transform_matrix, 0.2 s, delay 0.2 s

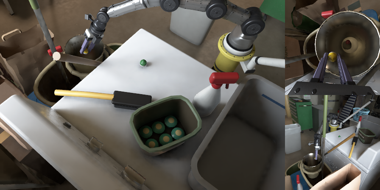R 735 -117 774, 49 5 -87, -79 -41 -46, 28. Camera 591 666 1637, -11 -49 -86, -99 13 5
matrix: 0.380 -0.786 0.487 0.735 -0.910 -0.412 0.045 -0.117 0.165 -0.460 -0.872 0.774; gripper: 0.028

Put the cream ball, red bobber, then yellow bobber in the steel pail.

matrix: 0.379 -0.782 0.494 0.745 -0.910 -0.411 0.048 -0.129 0.166 -0.468 -0.868 0.703; gripper: 0.000
